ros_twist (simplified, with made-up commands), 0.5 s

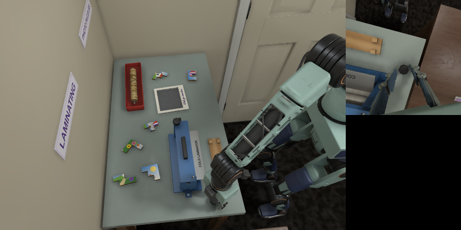R 513 261 38, 0 0 -100, -53 85 0, 46. Base. Camera 654 510 925, -1 -58 -82, -100 4 -2

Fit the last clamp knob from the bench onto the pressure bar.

twist: {linear: {x: 0.000, y: 0.000, z: -0.014}, angular: {x: 0.01, y: -0.01, z: 0.00}}
gripper: {position: 0.046}
cmd_vel: {linear: {x: 0.000, y: 0.000}, angular: {z: 0.000}}
